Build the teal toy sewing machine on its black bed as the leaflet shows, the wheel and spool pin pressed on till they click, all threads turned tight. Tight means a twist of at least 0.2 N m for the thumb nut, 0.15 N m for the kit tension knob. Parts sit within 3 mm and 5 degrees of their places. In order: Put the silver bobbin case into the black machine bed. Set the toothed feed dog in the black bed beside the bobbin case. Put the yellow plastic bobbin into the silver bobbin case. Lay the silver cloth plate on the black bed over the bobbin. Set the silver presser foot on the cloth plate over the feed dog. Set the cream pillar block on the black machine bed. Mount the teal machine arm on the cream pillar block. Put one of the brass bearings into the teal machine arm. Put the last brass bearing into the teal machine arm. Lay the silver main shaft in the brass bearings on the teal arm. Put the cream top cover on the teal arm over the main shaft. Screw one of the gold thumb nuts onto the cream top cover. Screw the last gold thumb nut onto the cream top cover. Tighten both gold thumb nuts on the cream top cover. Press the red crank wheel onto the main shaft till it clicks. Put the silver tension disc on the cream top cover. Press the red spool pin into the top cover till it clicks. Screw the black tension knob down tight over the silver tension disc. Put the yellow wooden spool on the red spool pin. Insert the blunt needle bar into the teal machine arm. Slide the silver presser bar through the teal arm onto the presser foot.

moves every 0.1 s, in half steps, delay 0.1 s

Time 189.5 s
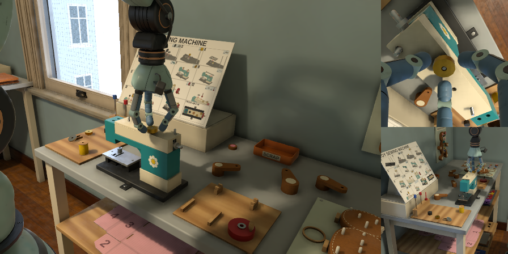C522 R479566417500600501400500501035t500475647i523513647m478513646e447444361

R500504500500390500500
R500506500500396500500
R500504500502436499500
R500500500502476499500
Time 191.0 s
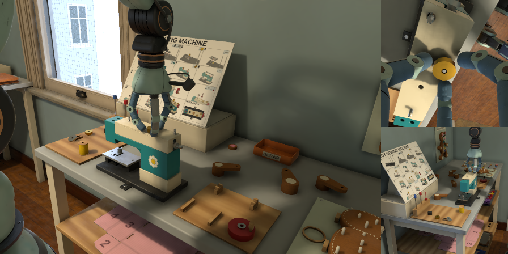C522 R479567417500600501430501429028t500479647i519511647m480511647e447445362

Rt500501499i499499499m502499499
Rt500507497i492495496m508495496
Rt500514494i483490491m517490491
Rt500520490i475486485m524486485
R501500502t500520489i476486484m524486484
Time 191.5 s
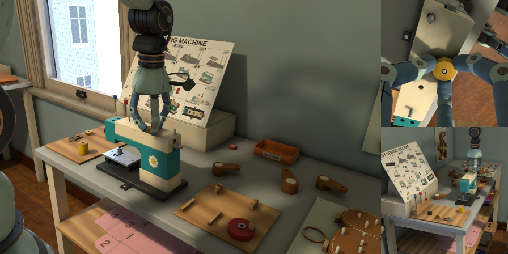C522 R479568417500600501430501429020t500482646i515509645m485510645e447445362

Rm523486485
Rm522485485
R500500500500502500500t500519490
R500500500500508500500i477485484
R500500500500534500500
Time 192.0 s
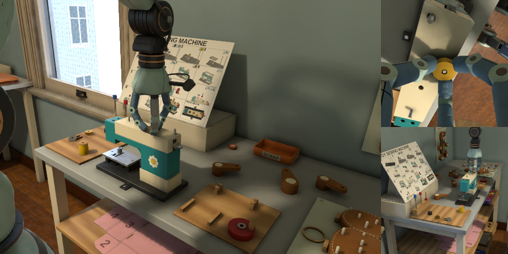C522 R480568417500600501428501430019t500482645i515509645m485510645e448445362

R500500500500574500500
R500500500501600502500
R500500500501610502500
R500498500500612503500
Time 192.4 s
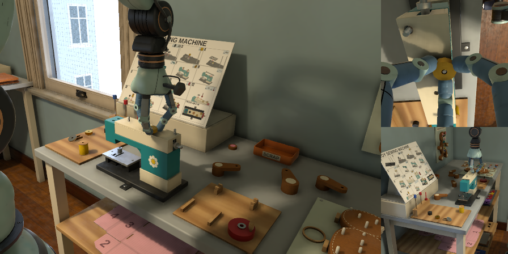C522 R480568417500600501401500490019t500482645i515509645m485510645e447445362

R500498500498610501500
R500500500500610500500
R500500500501608502500
R500498500501610502500
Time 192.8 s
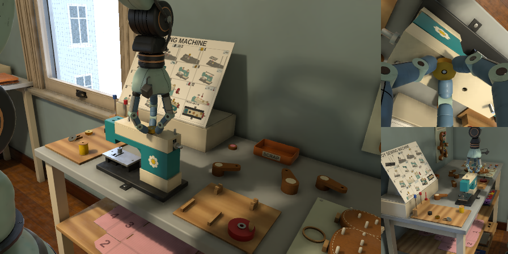C522 R480568417500600501425499566019t500482645i515509645m485510645e448445362

R500498500500610503500
R500500500501610502500
R500500500500612500500
R500498500500610500500
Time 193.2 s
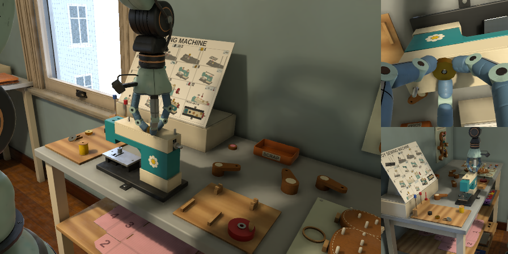C522 R480568417500600501497499600019t500482645i515509645m485510645e448445362

R500498500501610502500i478485485m521484485
R500498500501612502500
R500498500501610502500
R498498501501610502500
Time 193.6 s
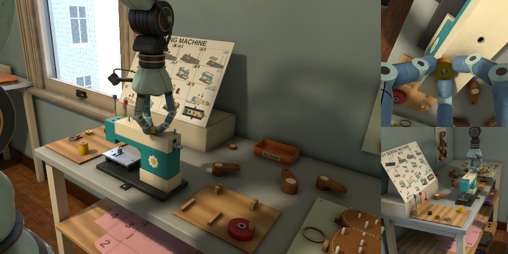C522 R480568417500600501572500570019t500482645i515509645m485509645e448445362

R497498500501610502500
R498498501500610500500
R498498501498610501500
R498498501501608502500
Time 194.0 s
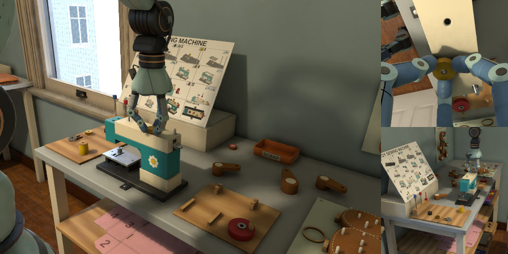C522 R480568417500600500600500496019t500482645i515509645m485509645e448445363

R498498501501612502500
R498498501500610500500
R498498501500610500500i478484485
R498498501500610500500
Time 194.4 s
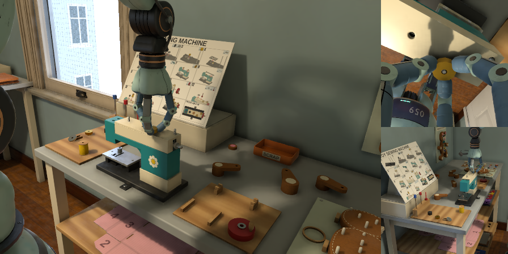C522 R480568417500600500564501423019t500482645i515509645m485509645e448445362

R498498501501610502500
R498498501501612502500
R498498501500610500500
R500498503500586500500
